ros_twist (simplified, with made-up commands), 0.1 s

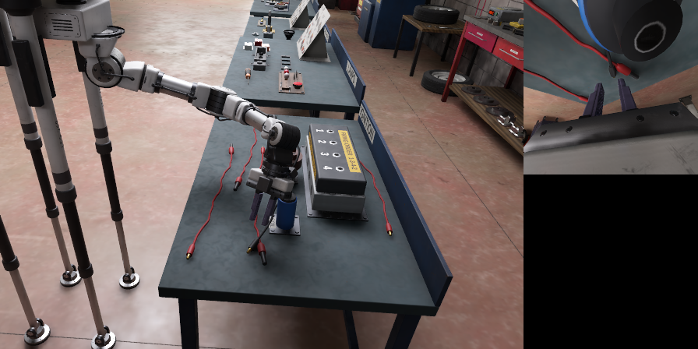R 734 -347 858, -22 -39 -89, 88 -47 -1, 26. Base. Camera 732 -1163 1502, 0 85 -53, 100 4 6

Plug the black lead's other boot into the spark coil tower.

twist: {linear: {x: -0.020, y: -0.038, z: -0.030}, angular: {x: 0.05, y: -0.03, z: 0.00}}
gripper: {position: 0.026}
cmd_vel: {linear: {x: 0.000, y: 0.000}, angular: {z: 0.00}}
